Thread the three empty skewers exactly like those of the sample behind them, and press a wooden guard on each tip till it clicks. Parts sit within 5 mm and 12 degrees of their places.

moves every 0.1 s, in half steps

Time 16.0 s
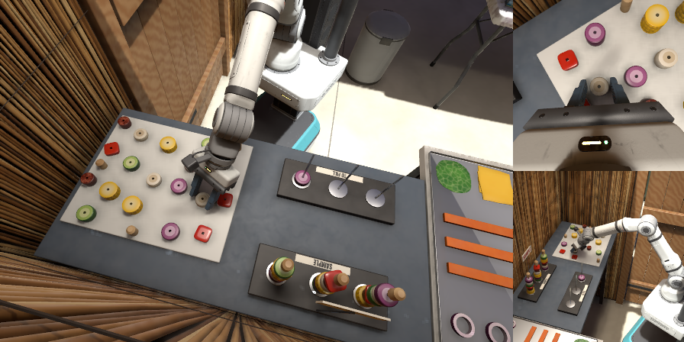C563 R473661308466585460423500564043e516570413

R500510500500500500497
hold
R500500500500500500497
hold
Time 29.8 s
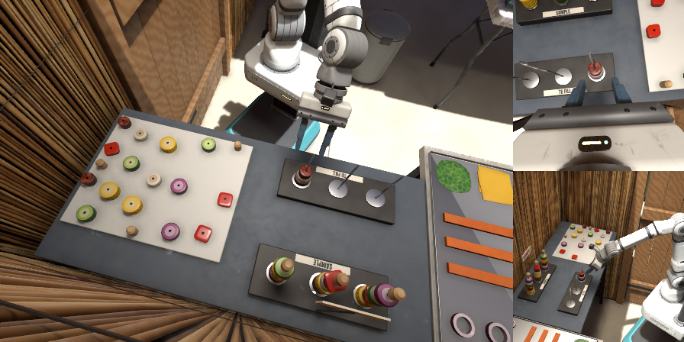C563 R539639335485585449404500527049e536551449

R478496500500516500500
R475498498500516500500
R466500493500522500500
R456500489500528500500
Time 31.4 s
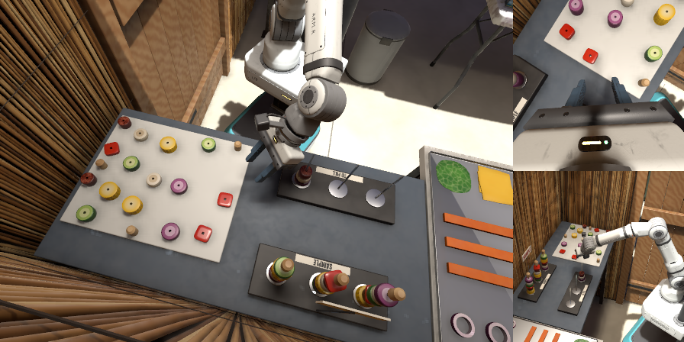C563 R504645322451585481465500594049e533563421

R460520470500538500500
R462520470498538500500
R462520470498538502500
R460520470500538502500
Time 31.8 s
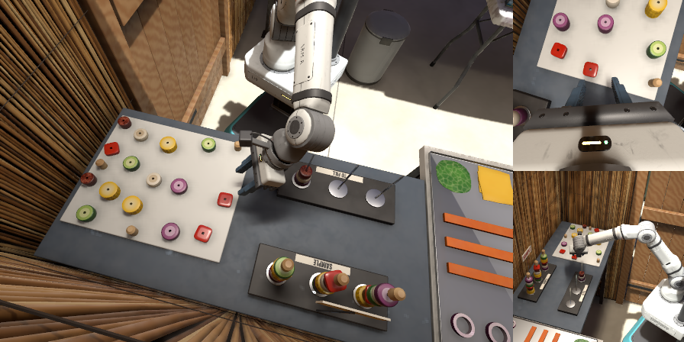C563 R496649316447585495491500600049e530572408

R463520472500536500500
R467518473500534500500
R477512482500526500500
R486508486500516500500
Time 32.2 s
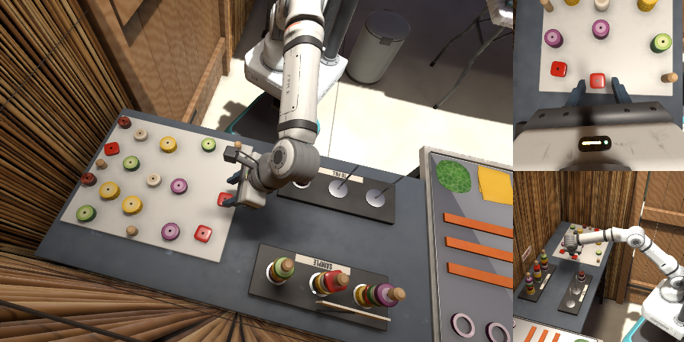C563 R490653311448585508514500599049e527583397

R493502495
hold
hold
hold
hold
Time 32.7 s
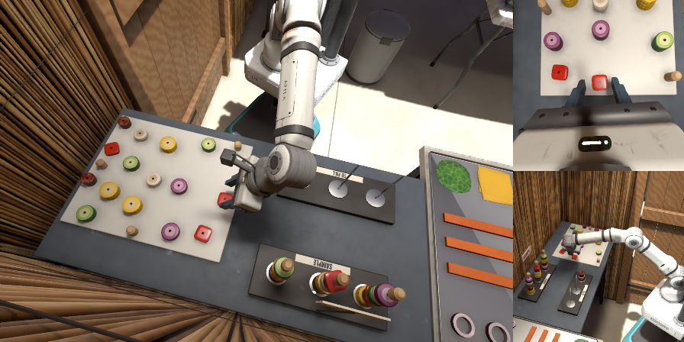C563 R489653310448585509517500599049e527584396

R494510501
R488522504500502500497
R485534505
R488536504
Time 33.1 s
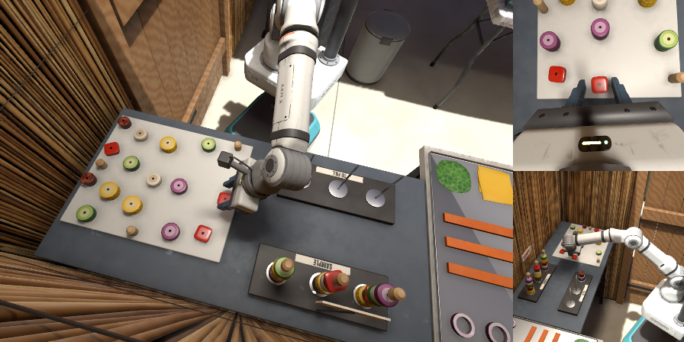C563 R487657311448585510518500598046e526585395

R492530503500500500497
R498522500
R500512500500500500497
hold
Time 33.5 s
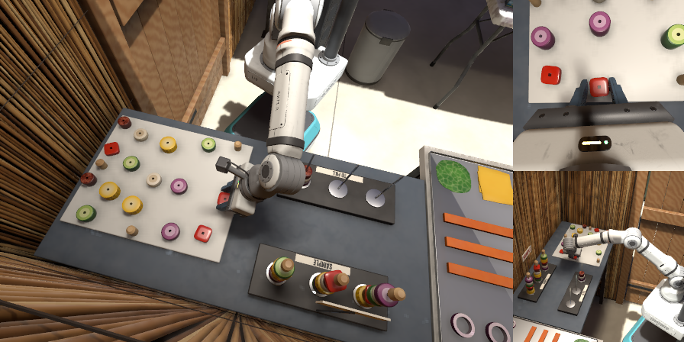C563 R486662311448585510518500598040e525586394

R500500500500498500497
hold
R500500500500500500497
R500492502
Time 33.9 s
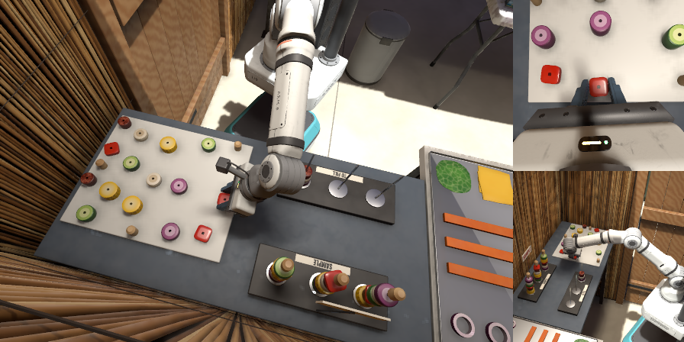C563 R486662311448585509517500598036e525586394

R500476502
R507450503
R515426506
R521426507500492500497
